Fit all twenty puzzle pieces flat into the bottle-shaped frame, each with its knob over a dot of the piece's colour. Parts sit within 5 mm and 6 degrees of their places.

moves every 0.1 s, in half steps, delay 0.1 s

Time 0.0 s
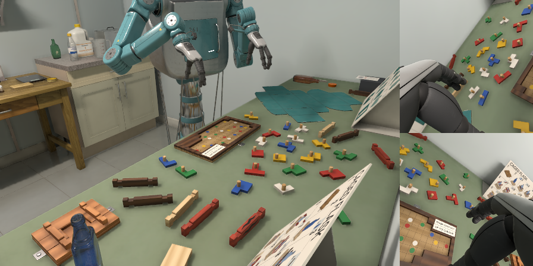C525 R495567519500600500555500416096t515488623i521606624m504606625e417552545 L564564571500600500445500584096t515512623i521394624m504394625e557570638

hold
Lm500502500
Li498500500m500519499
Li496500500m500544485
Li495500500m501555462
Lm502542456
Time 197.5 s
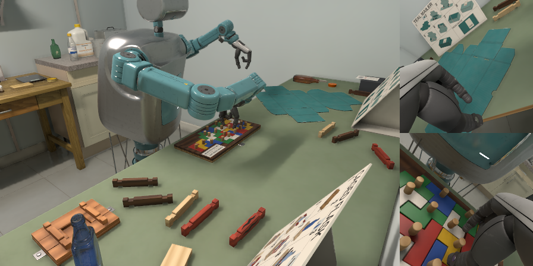C525 R530620532499600502425498567028t515517624i515576626m507543572e504571466 L557581636500600500405500531012t515473625i515434626m506456574e483565685

hold
hold
R500490500
R500470500
R504452502500494500500
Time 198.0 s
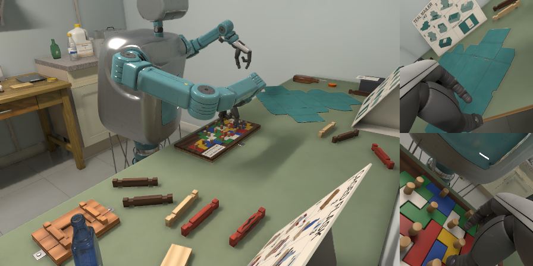C525 R530619532499600502425498567031t515515624i515578626m507543574e504570466 L557581636500600500405500531012t515473625i515434626m506456574e483565685

R510448508500480500500e520464525
R518446512500464500500
R521440516498454499500
R523434517498452499500e529438571
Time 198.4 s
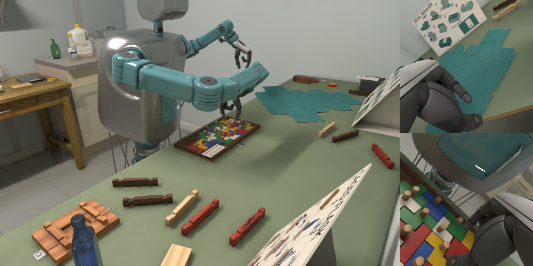C525 R532609533499600502417498556031t515515624i515578626m507543574e508564471 L557581636500600500405500531012t515473625i515434626m506456574e483565685

R524434515498452499500e525422571
R522440514498456499500e515424568
R517452511498464499500e508440557
R511466509498476499500e503458540
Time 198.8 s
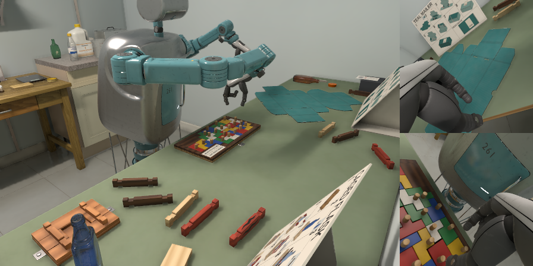C525 R537595536499600501403499524031t515515624i515578626m507543574e513550485 L557581636500600500405500531012t515473625i515434626m506456574e483564685

R505484503498488499500
hold
hold
hold
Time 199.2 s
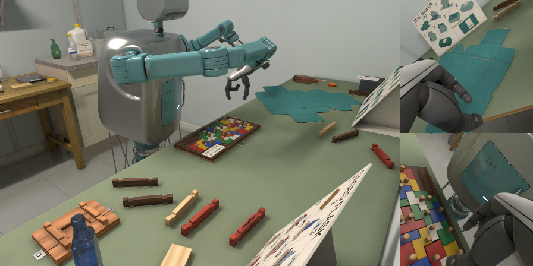C525 R539591537500600500401500513031t515515624i515578626m507543574e513544491 L557581636500600500405500531012t515473625i515434626m506456574e483565684

hold
hold
hold
hold
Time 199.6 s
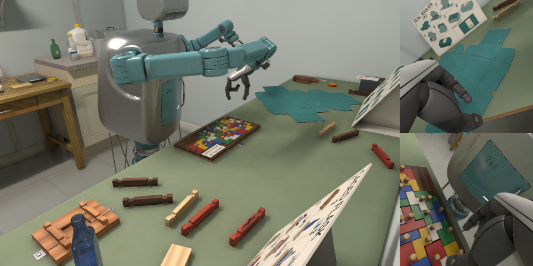C525 R539591537500600500401500513031t515515624i515578626m507543574e513544491 L557581636500600500405500531012t515473625i515434626m506456574e483565684

hold
hold
hold
hold
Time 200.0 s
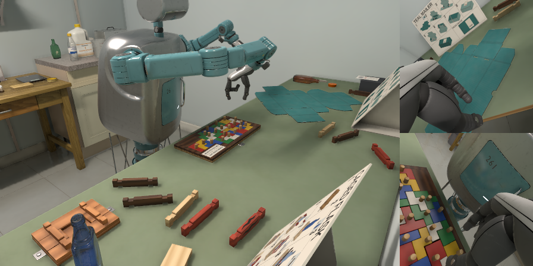C525 R538591537500600500401500513031t515515624i515578626m507543574e513544491 L557581636500600500405500531012t515473625i515434626m506456574e483565684

done
